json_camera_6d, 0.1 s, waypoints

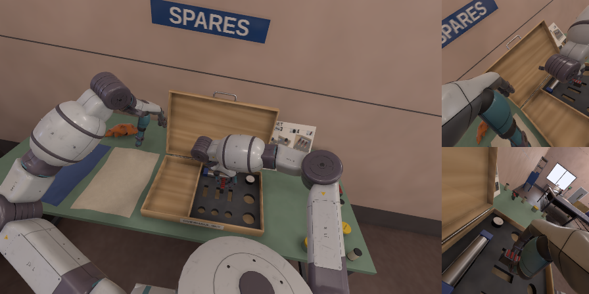R 13 174 1027, -13 73 67, 99 17 1, 15, tips 22 39 153, 29 74 154, 6 74 154. L -273 -57 824, -13 73 67, -44 57 -70, 119, tips 21 14 152, 30 -130 154, 6 -130 154. Base. Camera 928, 13 -73 -67
{"right": {"position": [0.013, 0.174, 1.027], "rotation": [0.106, -0.667, 0.738, 0.986, 0.167, 0.009], "gripper": 0.015, "thumb": [0.022, 0.039, 0.153], "index": [0.029, 0.074, 0.154], "middle": [0.006, 0.074, 0.154]}, "left": {"position": [-0.273, -0.057, 0.824], "rotation": [0.890, 0.385, -0.244, -0.437, 0.569, -0.696], "gripper": 0.119, "thumb": [0.021, 0.014, 0.152], "index": [0.030, -0.130, 0.154], "middle": [0.006, -0.130, 0.154]}, "base": [0.000, 0.000, 0.000]}

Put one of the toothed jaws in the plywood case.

{"right": {"position": [-0.041, 0.175, 1.029], "rotation": [0.091, -0.668, 0.738, 0.987, 0.159, 0.023], "gripper": 0.000, "thumb": [0.024, 0.056, 0.147], "index": [0.030, 0.063, 0.151], "middle": [0.006, 0.068, 0.152]}, "left": {"position": [-0.274, -0.057, 0.824], "rotation": [0.889, 0.383, -0.250, -0.439, 0.562, -0.701], "gripper": 0.119, "thumb": [0.022, 0.014, 0.152], "index": [0.030, -0.130, 0.154], "middle": [0.006, -0.130, 0.154]}, "base": [0.000, 0.001, 0.001]}
